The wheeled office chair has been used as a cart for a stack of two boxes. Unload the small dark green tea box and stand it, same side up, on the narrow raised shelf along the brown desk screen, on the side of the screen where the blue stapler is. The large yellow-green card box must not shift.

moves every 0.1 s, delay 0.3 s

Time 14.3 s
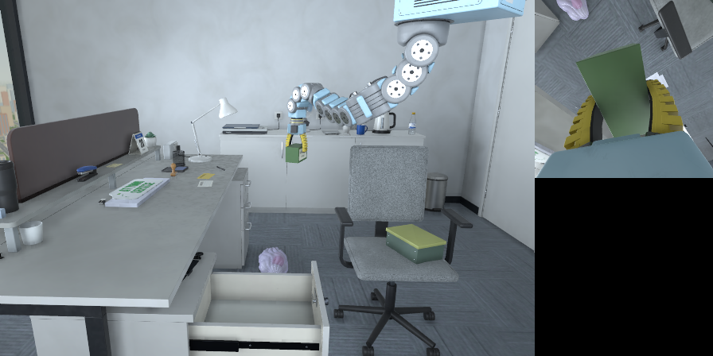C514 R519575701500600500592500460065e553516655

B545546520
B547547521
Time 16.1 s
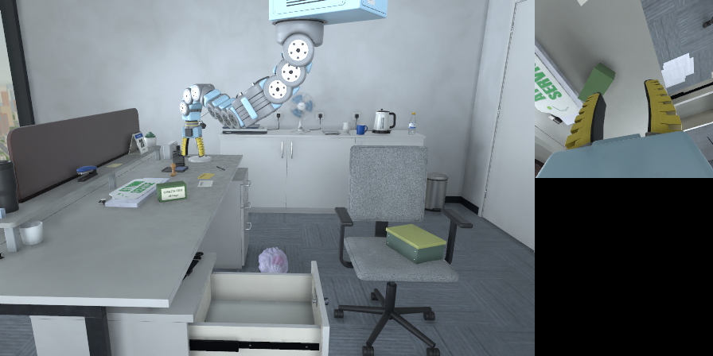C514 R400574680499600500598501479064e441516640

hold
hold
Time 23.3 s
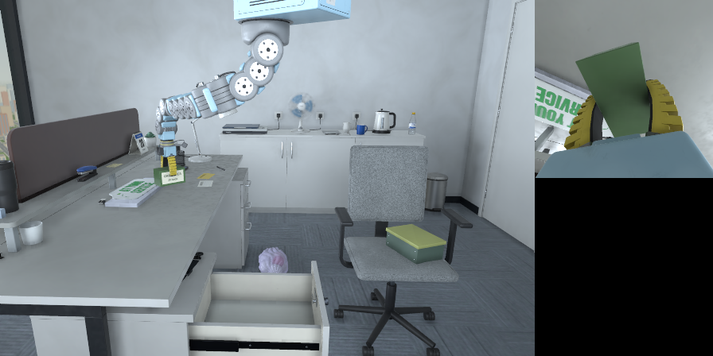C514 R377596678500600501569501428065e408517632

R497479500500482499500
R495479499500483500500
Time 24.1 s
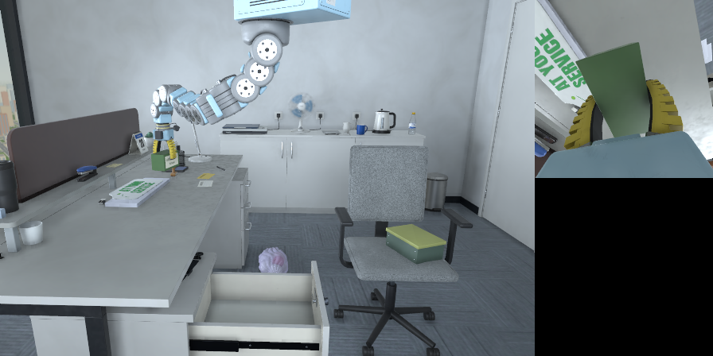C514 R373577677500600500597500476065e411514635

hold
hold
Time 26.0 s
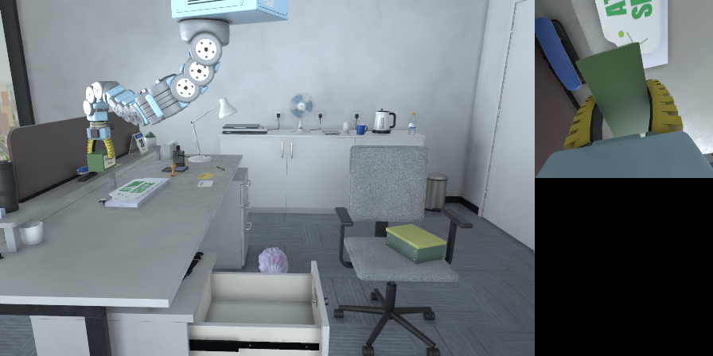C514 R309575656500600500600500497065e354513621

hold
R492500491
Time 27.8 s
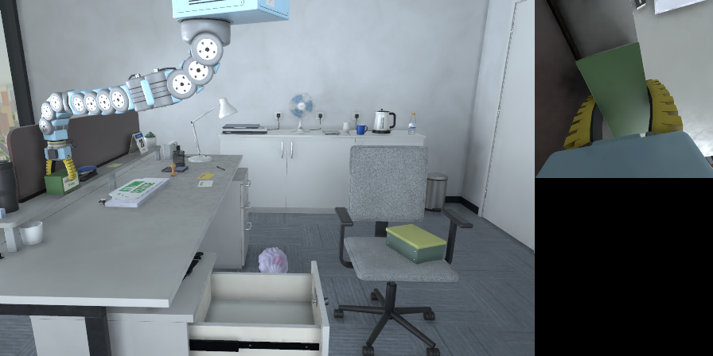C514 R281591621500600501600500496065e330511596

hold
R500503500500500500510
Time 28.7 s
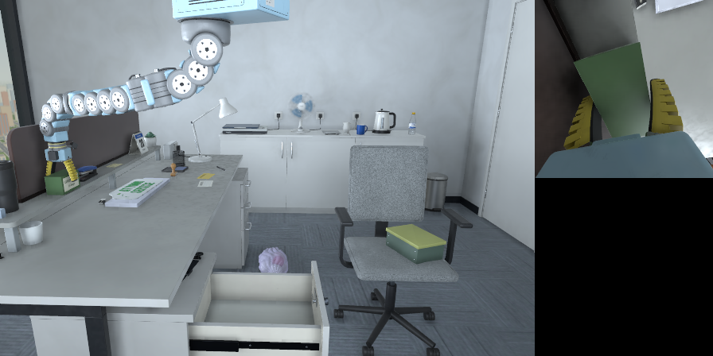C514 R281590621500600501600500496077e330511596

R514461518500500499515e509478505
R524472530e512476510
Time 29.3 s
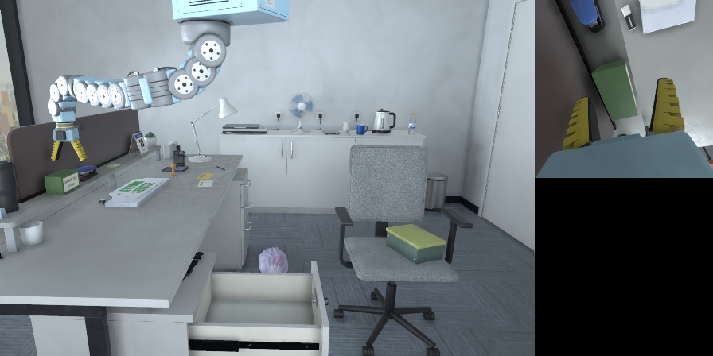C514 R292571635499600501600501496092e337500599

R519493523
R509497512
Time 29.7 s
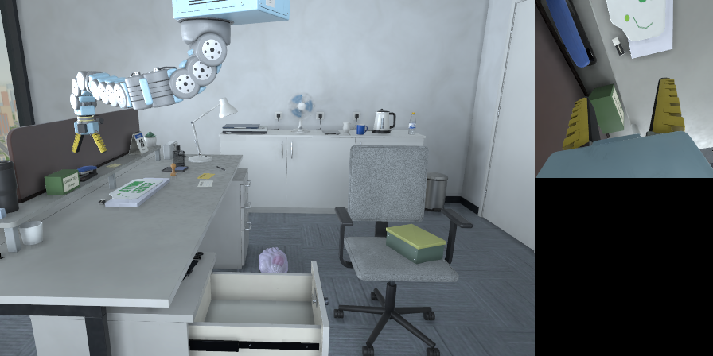C514 R303567648500600501600500496092e344499608

hold
hold
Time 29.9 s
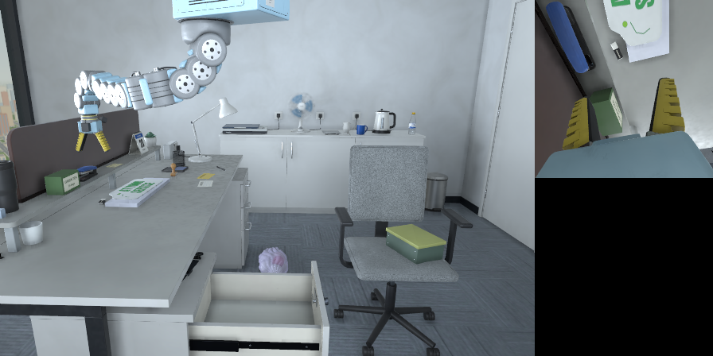C514 R303567648500600501600500496092e344499608

hold
hold
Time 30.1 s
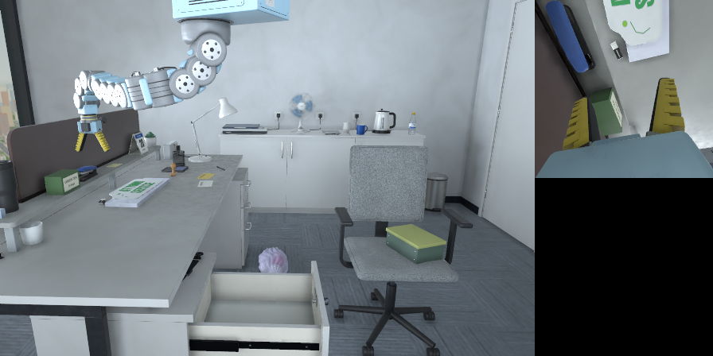C514 R303567648500600501600500496092e344499608

hold
hold
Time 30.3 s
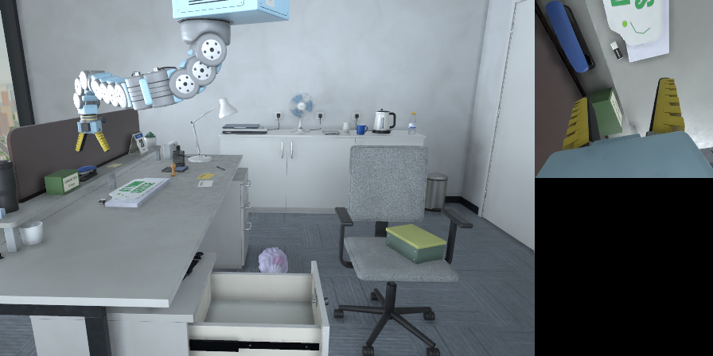C514 R303567648500600501600500496092e344499608

hold
hold
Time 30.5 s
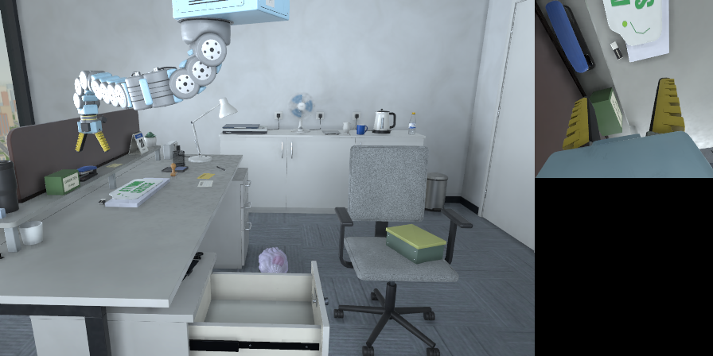C514 R303567648500600501600500496092e344499608

hold
hold
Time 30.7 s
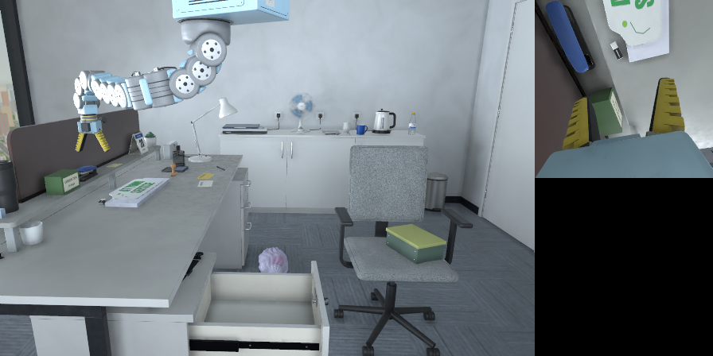C514 R303567648500600501600500496092e344499608

done
